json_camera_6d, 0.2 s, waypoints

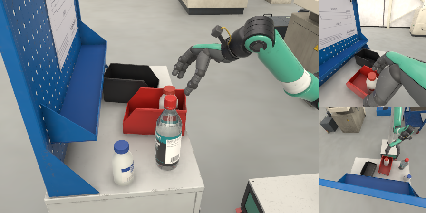R 75 -84 845, -55 75 38, -22 -57 79, 91, tips 21 3 153, 30 114 155, 6 114 154. Camera 631, 2 -82 -57
{"arm": {"position": [0.075, -0.084, 0.845], "rotation": [-0.807, -0.349, -0.476, -0.224, -0.566, 0.794], "gripper": 0.091, "thumb": [0.021, 0.003, 0.153], "index": [0.030, 0.114, 0.155], "middle": [0.006, 0.114, 0.154]}}

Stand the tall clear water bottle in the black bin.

{"arm": {"position": [0.090, -0.065, 0.803], "rotation": [-0.785, -0.323, -0.529, -0.301, -0.548, 0.781], "gripper": 0.106, "thumb": [0.021, -0.005, 0.153], "index": [0.030, 0.121, 0.155], "middle": [0.006, 0.122, 0.154]}}
